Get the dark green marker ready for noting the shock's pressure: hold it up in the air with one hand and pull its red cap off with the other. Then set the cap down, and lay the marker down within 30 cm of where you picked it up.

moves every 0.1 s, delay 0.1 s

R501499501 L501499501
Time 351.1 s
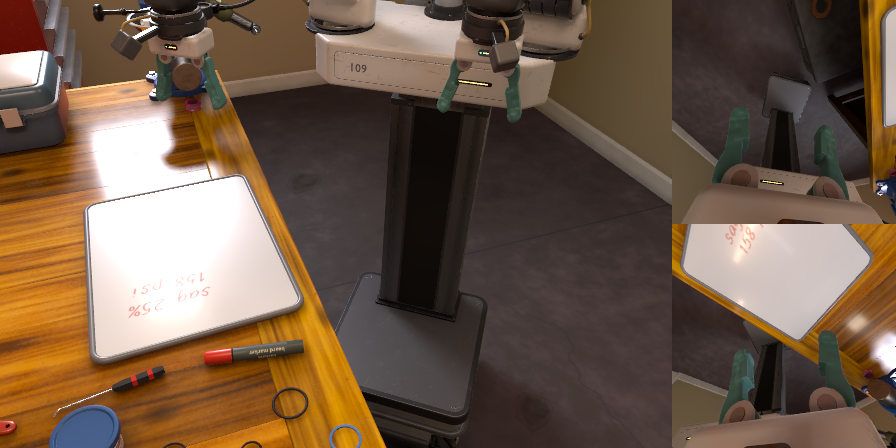C537 R449587431500600500405500532072e486497490 L545582413500600500405500532072e579493474

L495503496500503502500
L487508489499507505463
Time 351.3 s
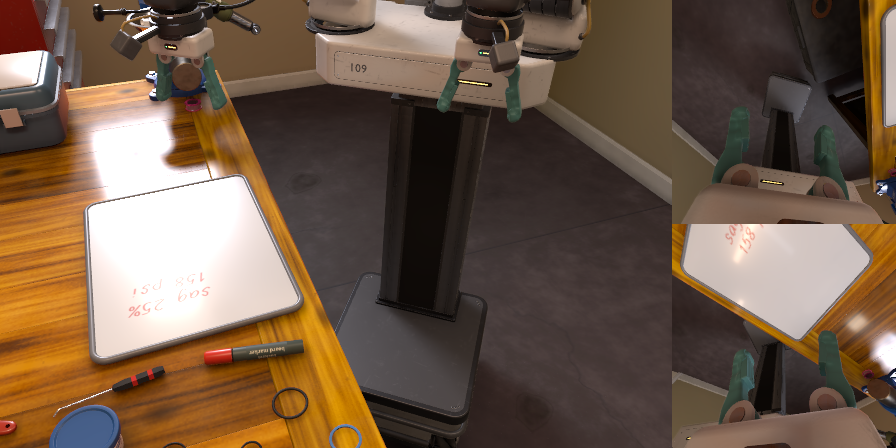C537 R449587431500600500405500532072e486497490 L545582413500600500405500532072e579493474

L477514480498512509500
L470518474497515511500
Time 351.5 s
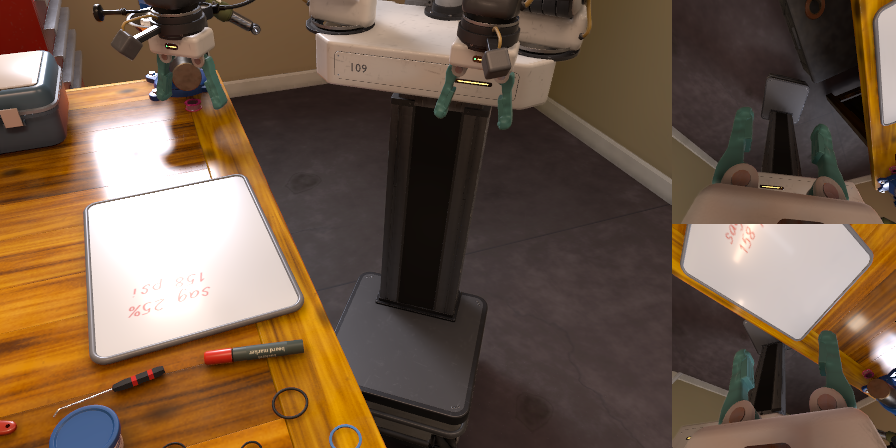C537 R449587431500600500405500532072e486497490 L542584411496600500407497537053e578493472

L466520471496517512500
L464521470495518513500
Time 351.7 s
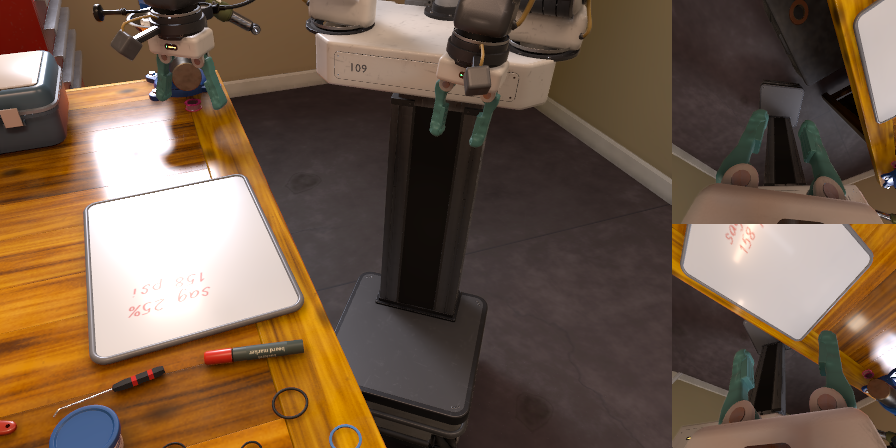C537 R449587431500600500405500532072e486497490 L536588406489599499412491546035e575495467

L464521470494518514500
L464522470493518514500
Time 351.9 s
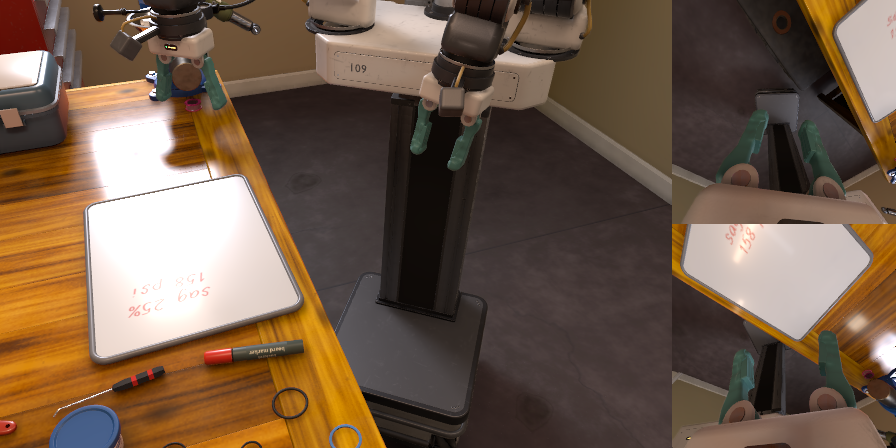C537 R449587431500600500405500532072e486497490 L529592400481598498419486556035e572498461

L465522470492517513500
L465522470491517513500
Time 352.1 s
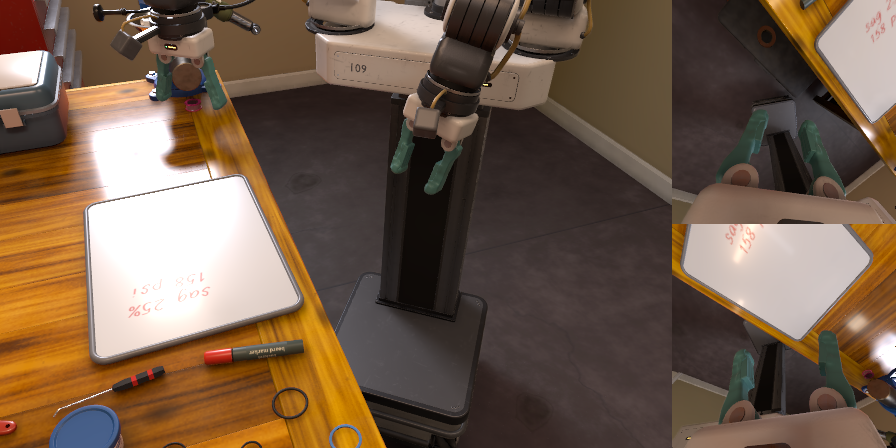C537 R449587431500600500405500532072e487497490 L523596394473596496427482566035e570501454

L464522470490517513500
L464522470490517513500
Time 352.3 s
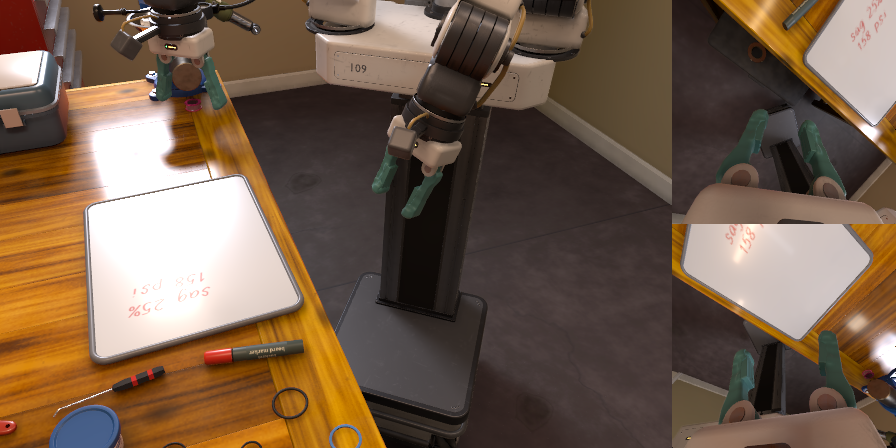C537 R449587431500600500405500532072e487497490 L518599390467594495434481572035e569506448

L465523470489517513500
L465523471489516513500
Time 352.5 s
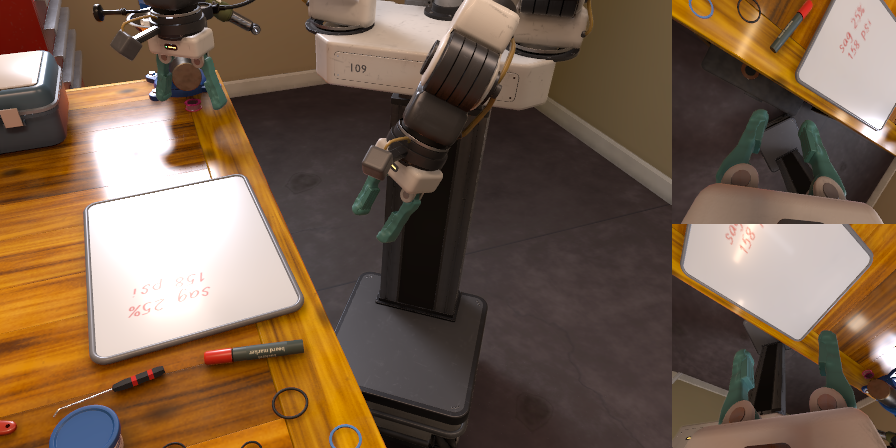C537 R449587431500600500405500532072e487497490 L511604384459591494444480580035e568511441

L465524472488516513500
L465524472487515513500
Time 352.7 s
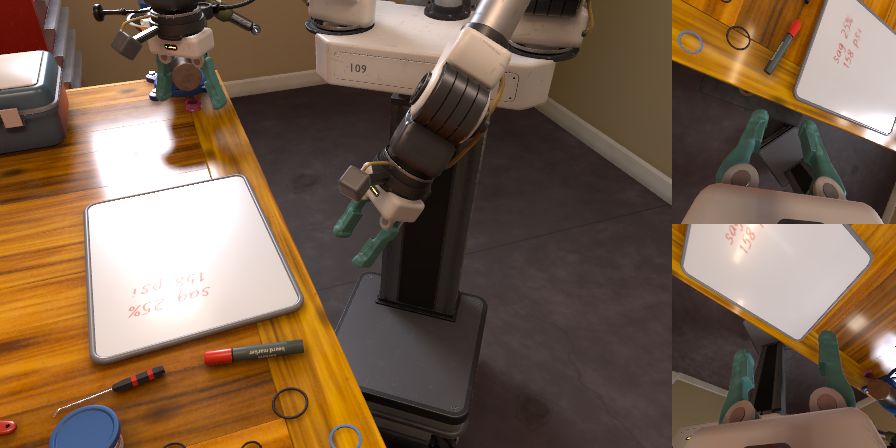C537 R449587431500600500405500532072e487497490 L503609377450586492457483588035e568518434

L467525474487514513500
L468526476487514512500
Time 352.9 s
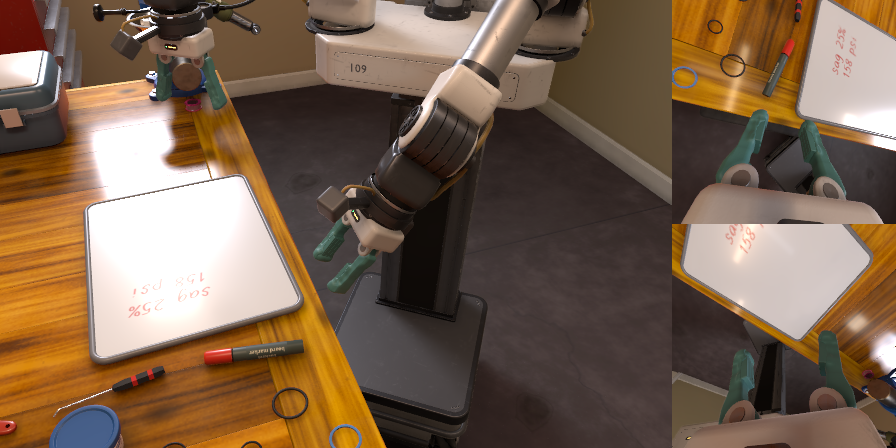C537 R449587431500600500405500532072e487497490 L496614371443582491467487593035e568527429

L473526480487512511500
L478524485488510509500
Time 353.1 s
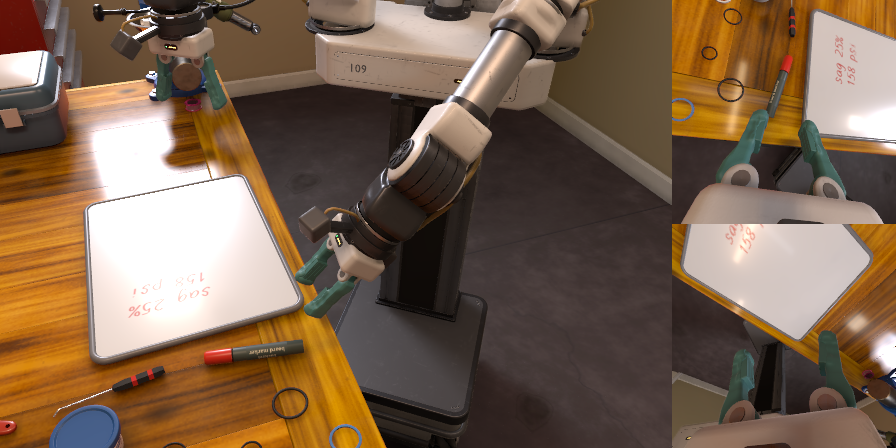C537 R449587431500600500405500532072e487497490 L490619367436577491476492597035e568537424

L487517492492506507500
L494508497
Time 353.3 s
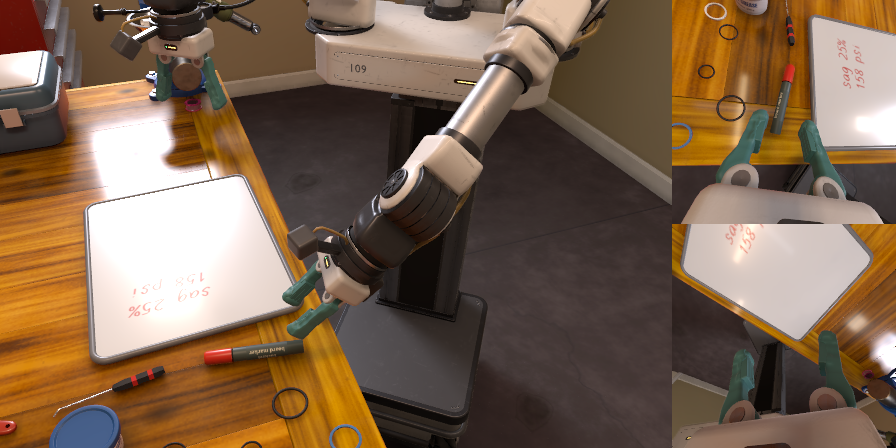C537 R449587431500600500405500532072e487497490 L487623364433573490481497598035e567546422

L499502500
hold
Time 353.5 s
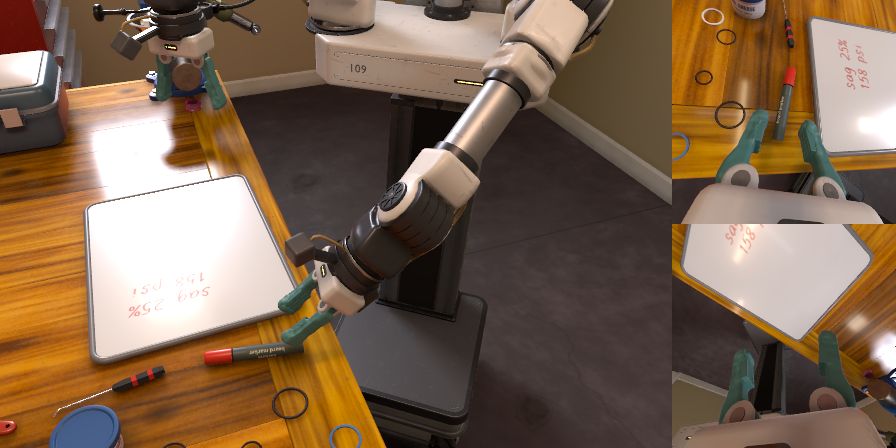C537 R449587431500600500405500532072e487497490 L486625363430571489484499599035e567550421

hold
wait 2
L501498501
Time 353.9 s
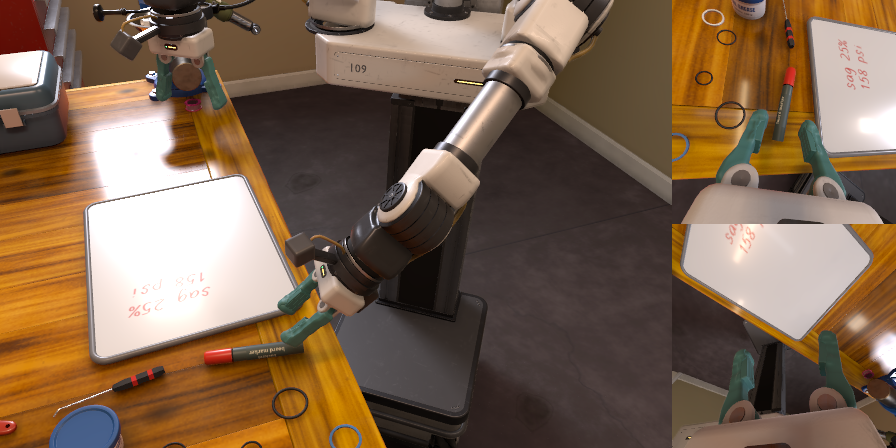C537 R449587431500600500405500532072e487497490 L485626363430571489484500599035e567550421

L502498502
hold
hold
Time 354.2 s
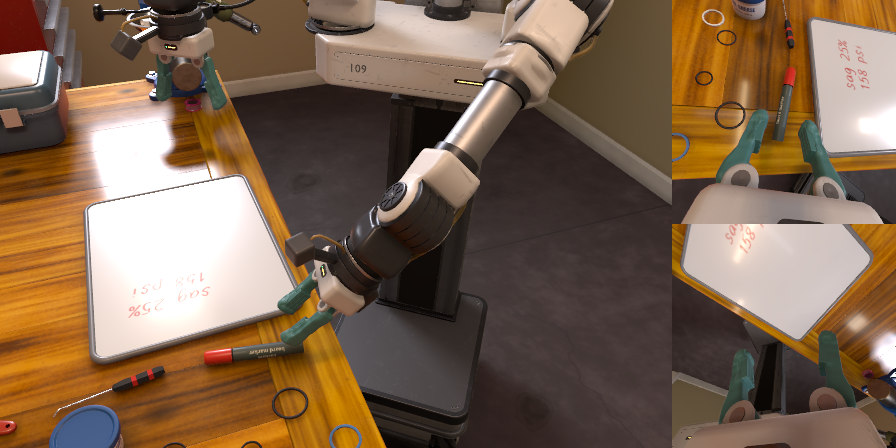C537 R449587431500600500405500532072e487497490 L486625364430571489484500599035e567550421

hold
L493504501
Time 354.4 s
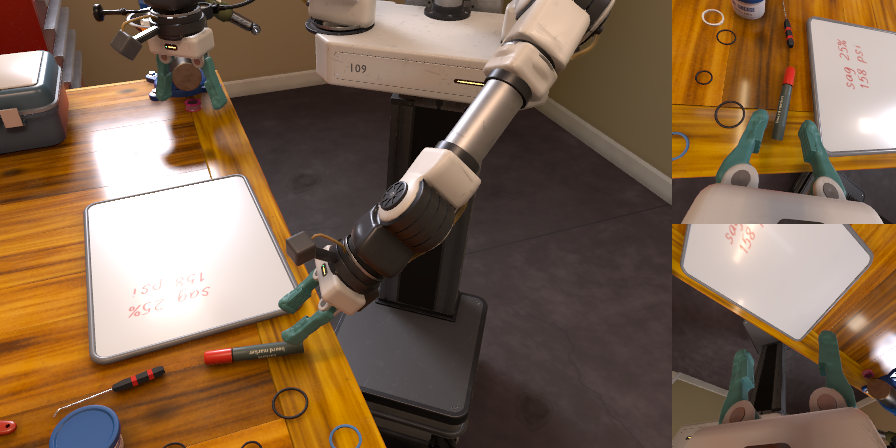C537 R449587431500600500405500532072e487497490 L486625364430571489484500599035e567549421

L486512501
L487521501
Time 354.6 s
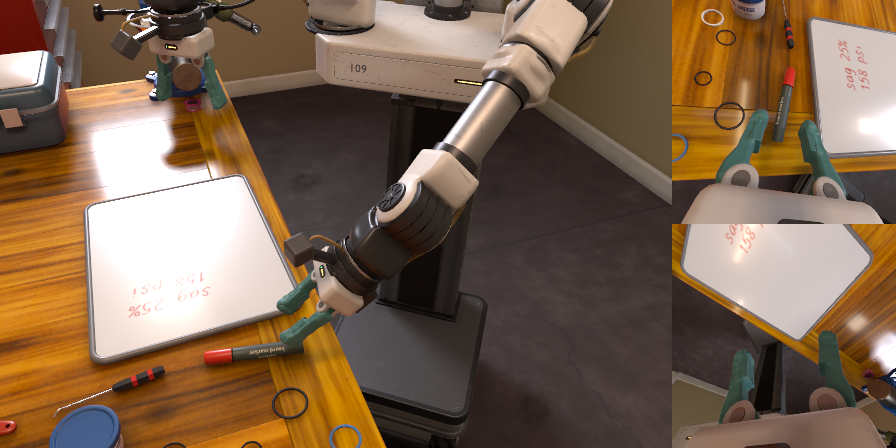C537 R449587431500600500405500532072e487497490 L484626364430571489484500599035e567550421

L493526501
L499524501
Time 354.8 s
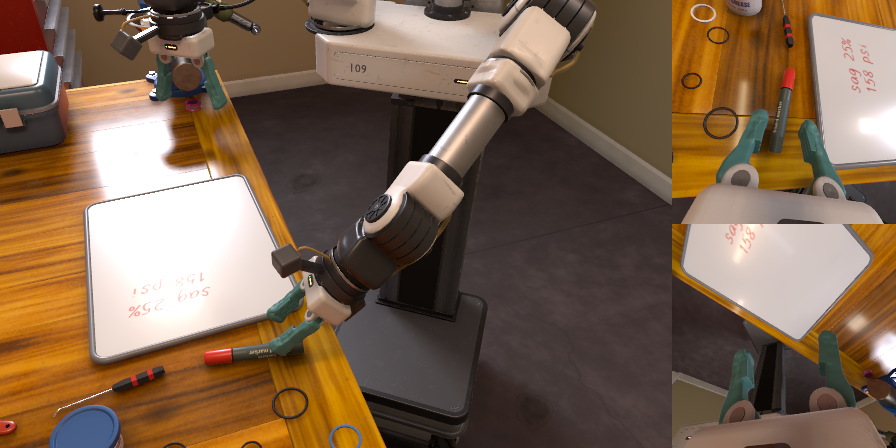C537 R449587431500600500405500532072e487497490 L482631364430571489484499599035e563555422

L501519502
L502510501
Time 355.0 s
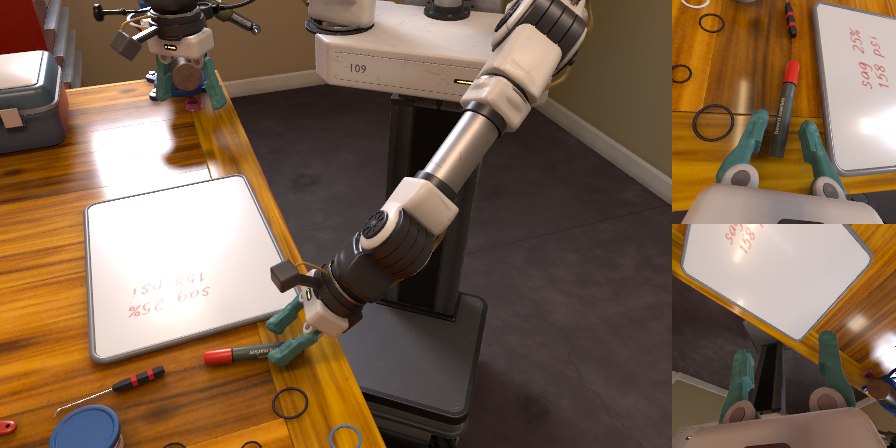C537 R449587431500600500405500532072e487497490 L481635364430571489484499599035e562559422

hold
L501500501
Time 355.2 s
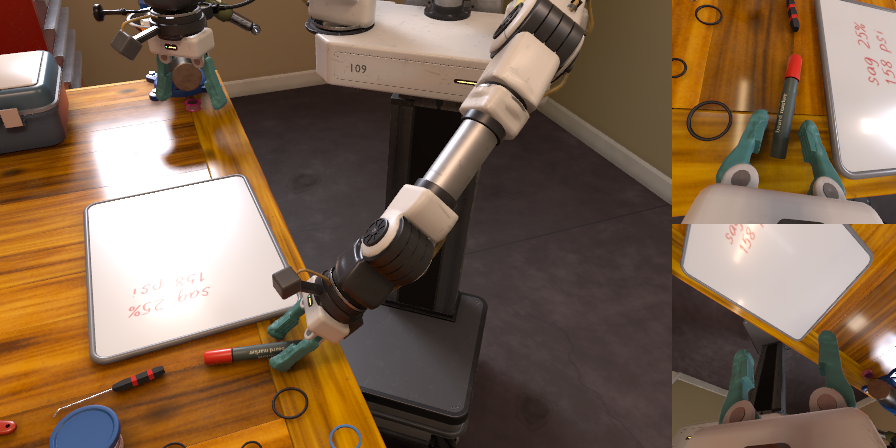C537 R449587431500600500405500532072e487497490 L481637364430571489484500599035e562562422

L501500501500500500478
hold
hold
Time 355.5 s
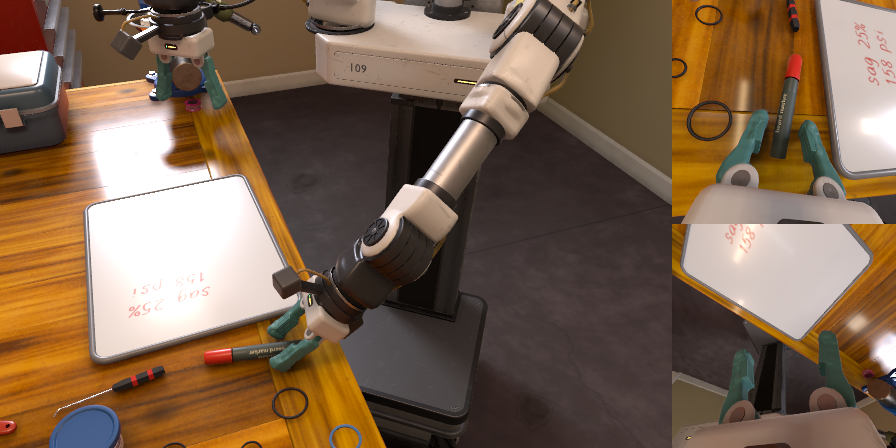C537 R449587431500600500405500532072e487497490 L481637364430571489484500599035e562562422

hold
hold
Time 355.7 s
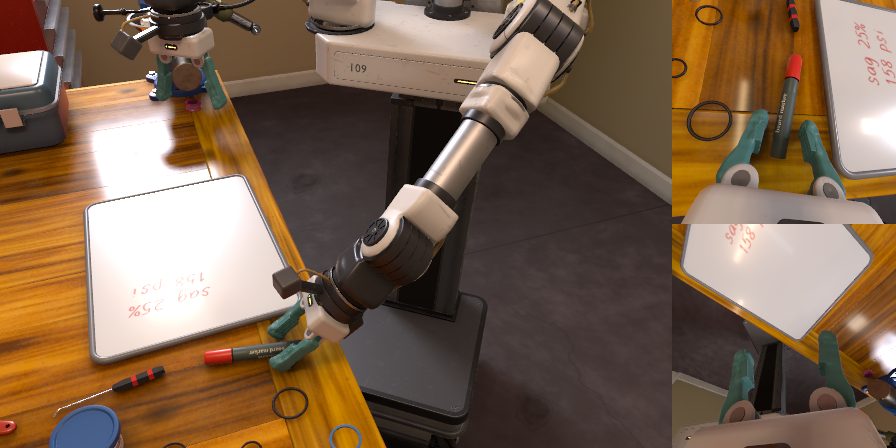C537 R449587431500600500405500532072e487497490 L481637364430571489484500599035e562562422

hold
hold
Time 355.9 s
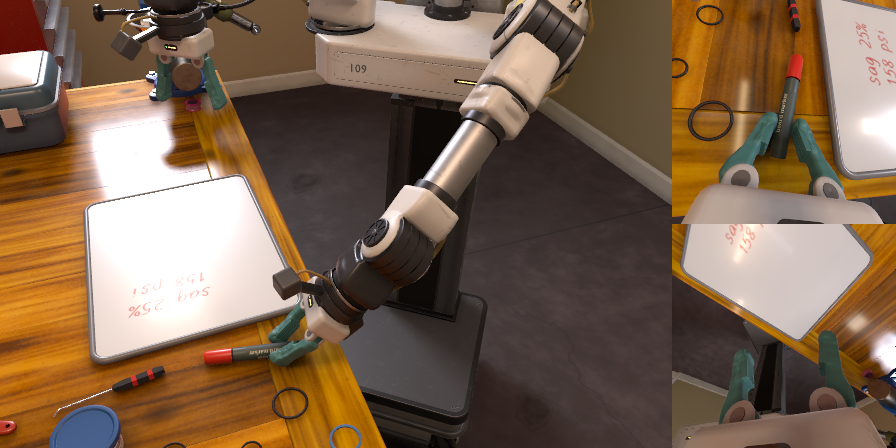C537 R449587431500600500405500532072e487497490 L481637363430571489484500599016e562562422

hold
L501499502500500500496
hold
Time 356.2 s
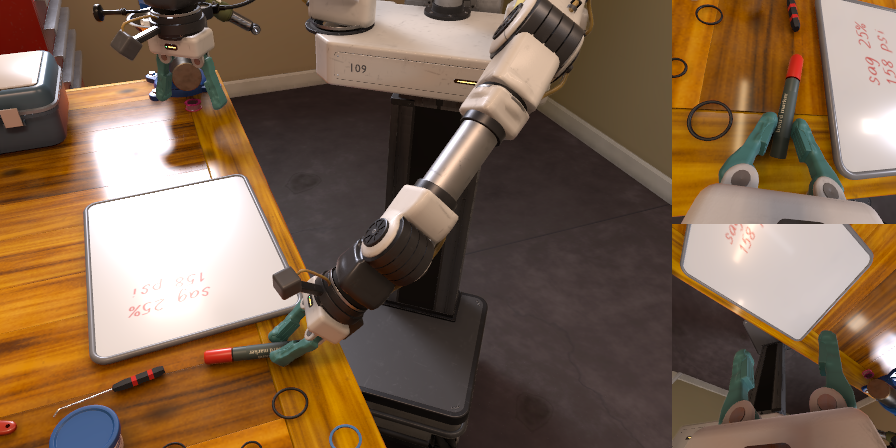C537 R449587431500600500405500532072e487497490 L481637364430571489484500599016e562562422

hold
hold
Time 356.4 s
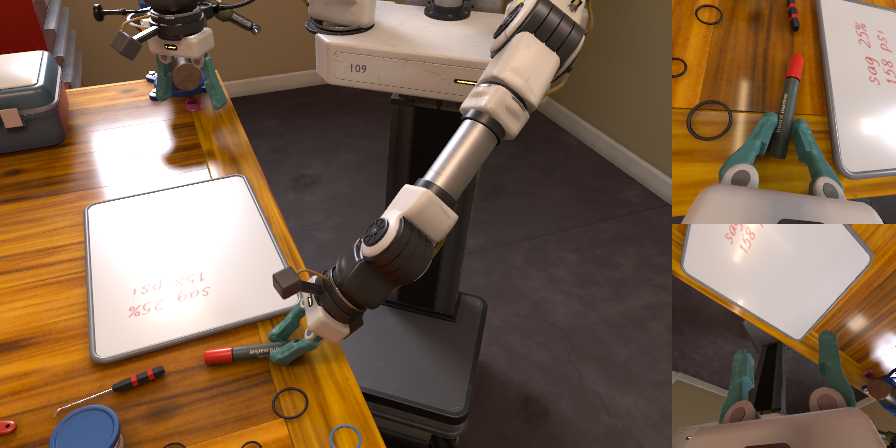C537 R449587431500600500405500532072e487497490 L481637364430571489484500599016e562562422

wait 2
R497500503498495500500 L499490503
R493501505497490499466 L497480505500501500500
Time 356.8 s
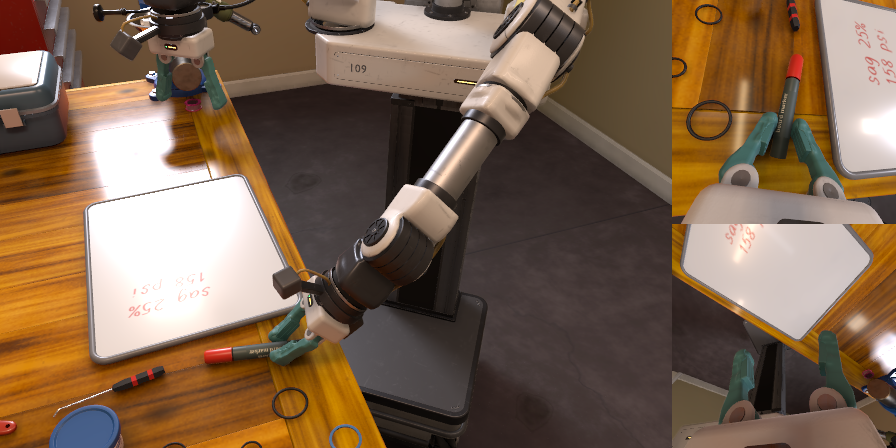C537 R449587431500600500405500531072e487497490 L481637364430571489484500599016e562562422

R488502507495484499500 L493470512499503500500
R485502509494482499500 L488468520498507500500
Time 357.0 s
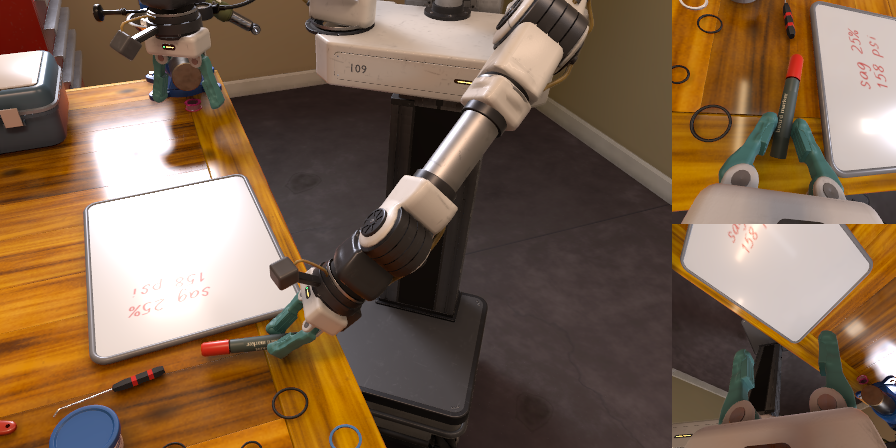C537 R448587432501600498403501526072e486497491 L481634364430571489484500599016e562559422

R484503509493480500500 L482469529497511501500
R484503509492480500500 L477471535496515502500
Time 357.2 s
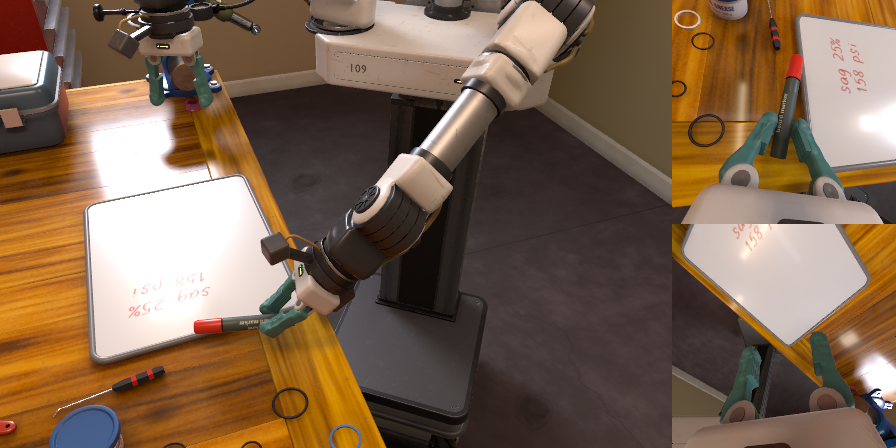C537 R444588434502600494401503511043e485497492 L478627369430571491489502599016e563553422

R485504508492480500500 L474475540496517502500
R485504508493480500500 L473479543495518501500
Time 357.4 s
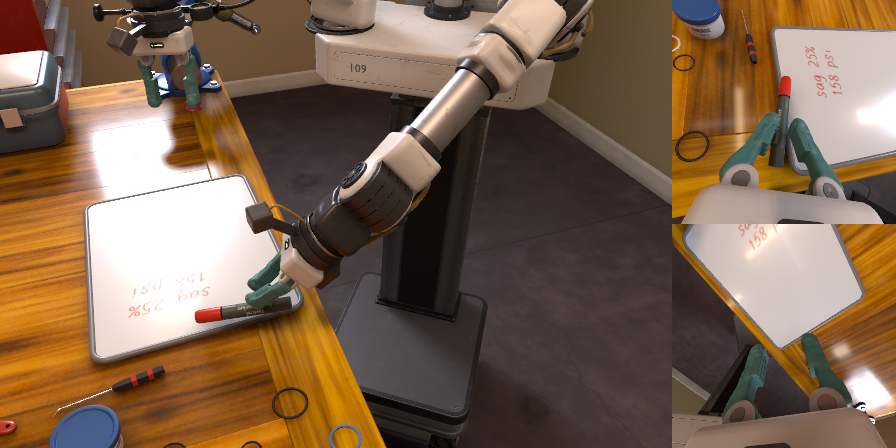C537 R442588435503599490400503501038e484497493 L474623373429570495496503600012e562549423

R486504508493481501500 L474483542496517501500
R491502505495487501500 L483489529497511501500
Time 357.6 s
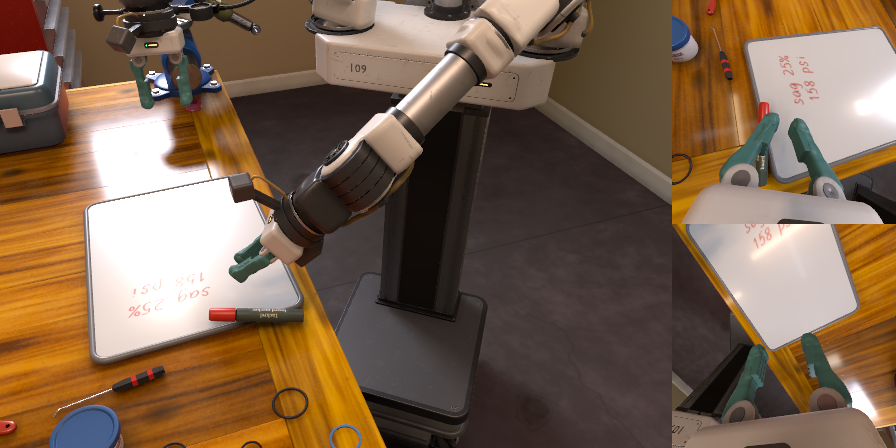C537 R438590436505599485401503485038e482497494 L468619383428569502510508599012e561546424

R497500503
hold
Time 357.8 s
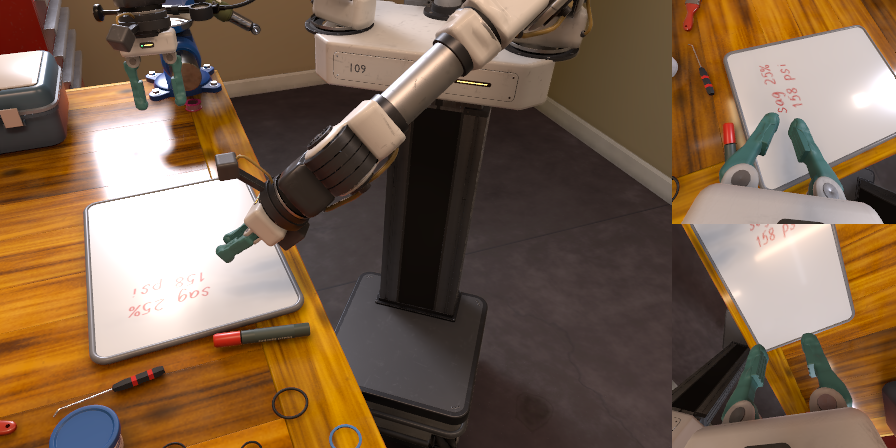C537 R436590437506598483403502477038e480498494 L464617388428569506517509598012e559544425

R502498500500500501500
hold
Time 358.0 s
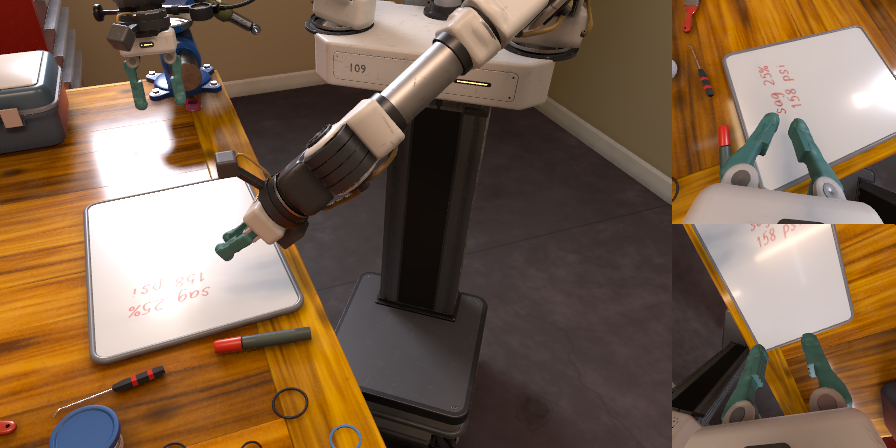C537 R436590437506598482403502477038e480498495 L464617388428569506517509598012e559544425

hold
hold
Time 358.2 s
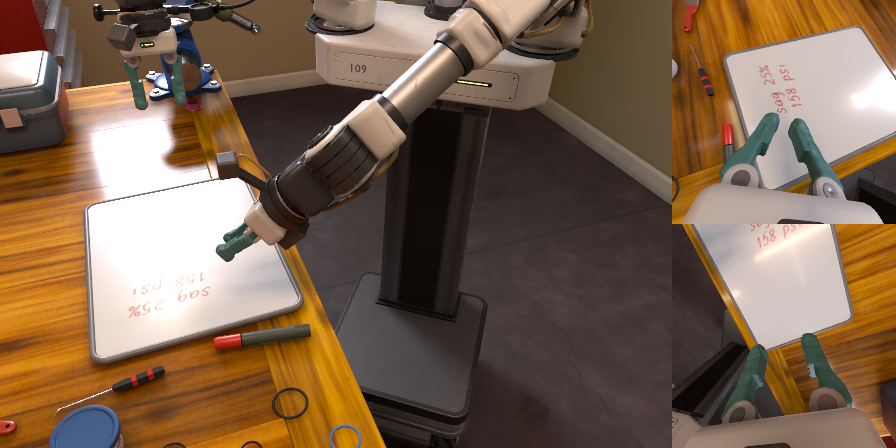C537 R436590437506598482403502477038e480498495 L464617388428569506517509598012e559544425

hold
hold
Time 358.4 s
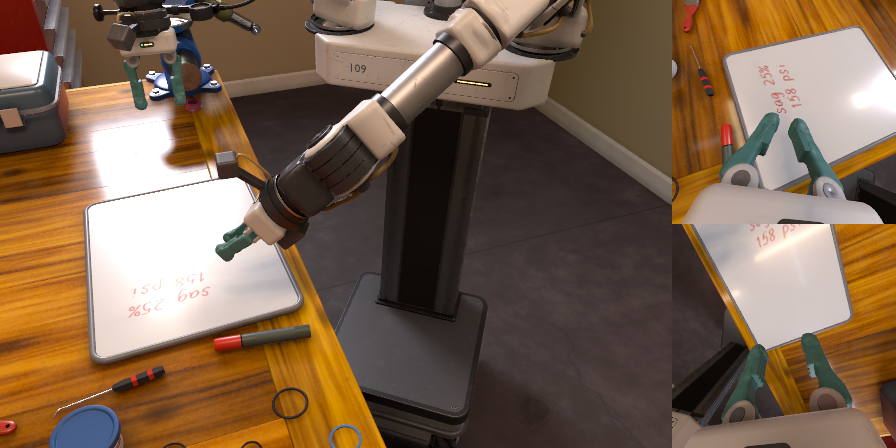C537 R436590437506598482403502477038e480498495 L464617388428569506517509598012e559544425

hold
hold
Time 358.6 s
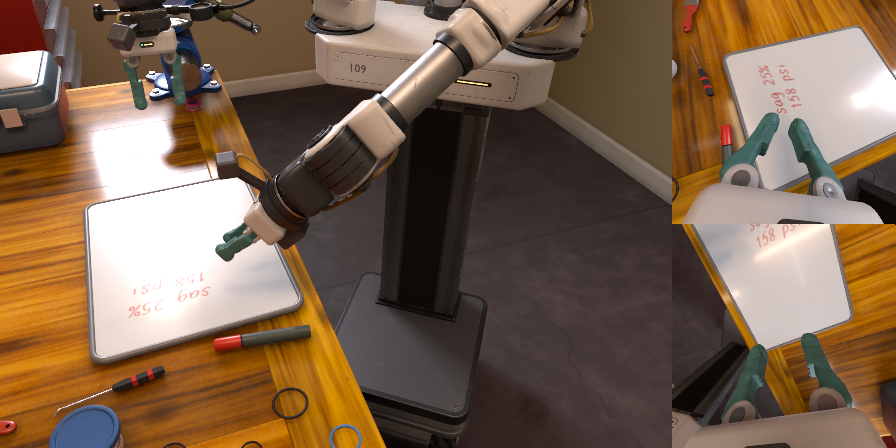C537 R436590437506598482403502477038e480498495 L464617388428569506517509598012e559544425

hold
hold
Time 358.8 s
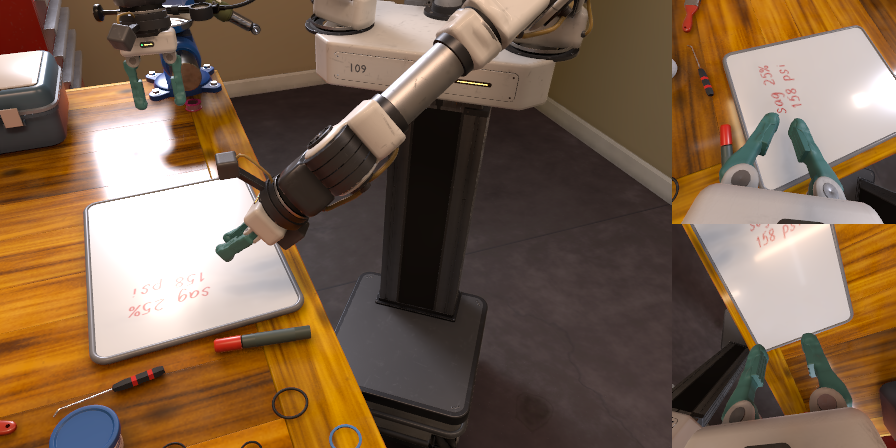C537 R436590437506598482403502477038e480498495 L464617388428569506517509598012e559544425

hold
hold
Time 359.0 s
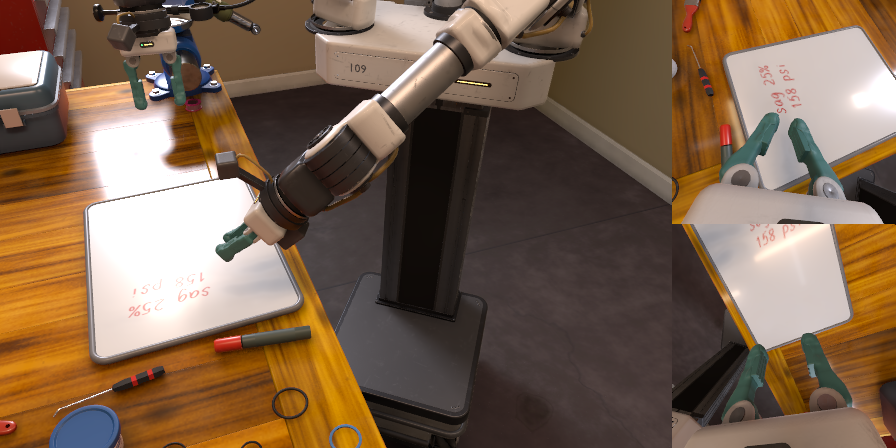C537 R436590437506598482403502477038e480498495 L464617388428569506517509598012e559544425

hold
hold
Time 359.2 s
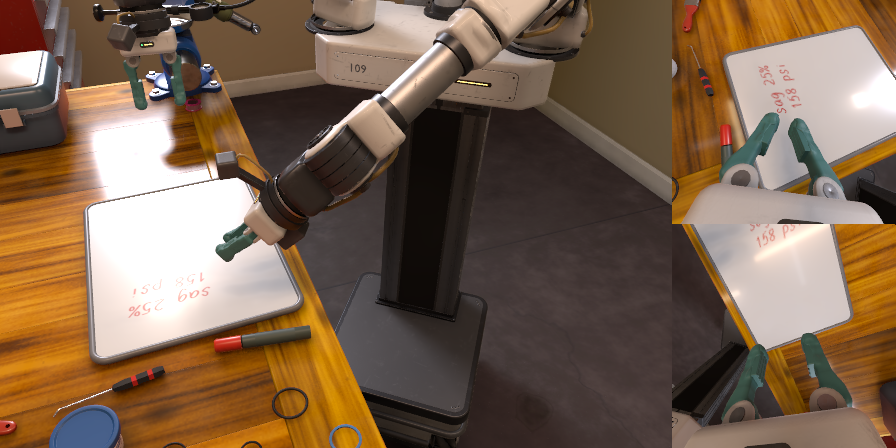C537 R436590437506598482403502477038e480498495 L464617388428569506517509598012e559544425

L511500493501496498500
L522502485502491495520
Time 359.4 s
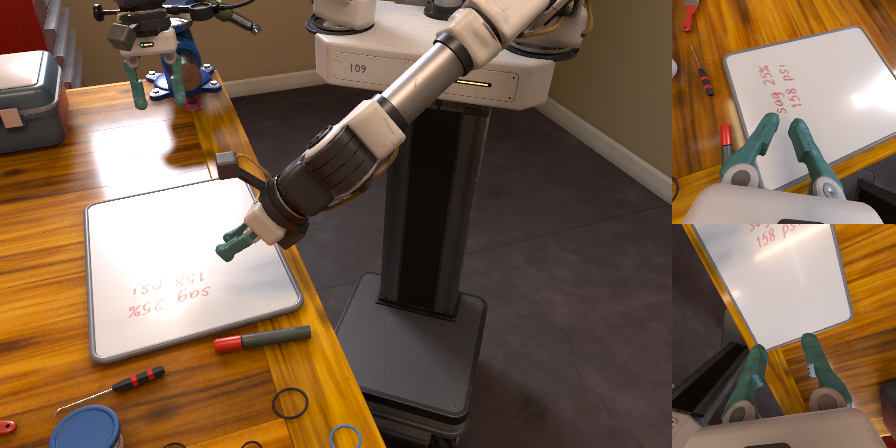C537 R436590437506598482403502477038e480498495 L464617388428569506517509598012e559544425

L534505476504486492500
L539506471505484491500
